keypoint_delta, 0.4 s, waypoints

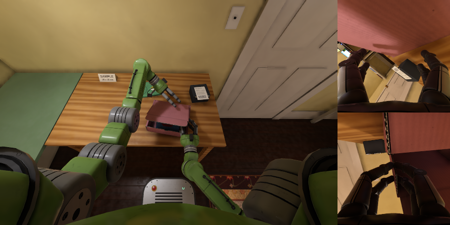R 107 630 337, 2 14 99, -100 -6 3, 0, tips 18 -6 146, 18 7 146, -18 8 147, -18 -5 146. L 23 611 487, 64 73 -25, -31 53 79, 120, tips 18 68 147, 18 -68 147, -18 -68 147, -18 68 146. Base. Head 0 57. Camera 742, 0 84 54, 100 0 0

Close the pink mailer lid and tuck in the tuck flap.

R500500500505500500496500500t500514493i500476486m500470482r500520489 L513511499501497498498503505t500500500i500500500m500501500r500500500 B500500500 E500500
